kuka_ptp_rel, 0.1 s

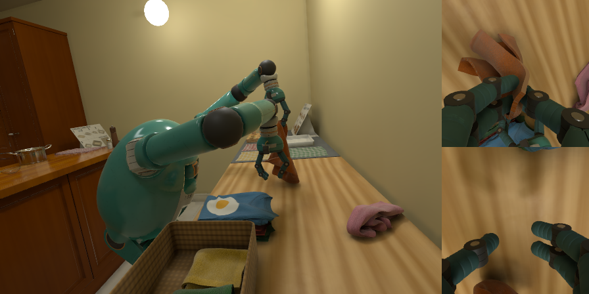R joints 128 57 -76 107 105 -86 -96, 477 -53 880, 0 9 -100, -100 9 1, 32, tips 0 -25 146, 12 24 146, -12 24 147. L joints 151 70 -86 97 -63 88 30, 521 119 1039, 16 -18 -97, 84 -49 23, 0, tips 0 9 146, 12 -4 147, -12 -3 147. Torso joints 319. Base. Camera 512 -887 1156, -24 95 -18, 97 22 -12

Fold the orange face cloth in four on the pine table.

R: GRIP(32.5)
